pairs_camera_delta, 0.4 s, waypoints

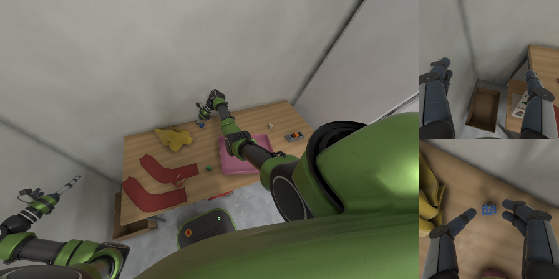R -57 -132 992, -24 31 92, 68 -63 39, 46, tips 0 -32 145, 12 31 146, -12 31 147. L -690 210 638, -39 -36 85, 89 -36 26, 126, tips 0 75 145, 12 -74 147, -12 -74 147. Base. Camera 821, 0 -55 -84

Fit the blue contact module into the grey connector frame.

R: position x=+2 y=+19 z=+24 grip=+1 thumb thumb_x=+0 thumb_y=+0 thumb_z=+0 index index_x=+0 index_y=+0 index_z=+0 middle middle_x=+0 middle_y=-1 middle_z=+0 | L: position x=+0 y=+0 z=+0 | base forward=+0 left=+0 turn_left=+0.0
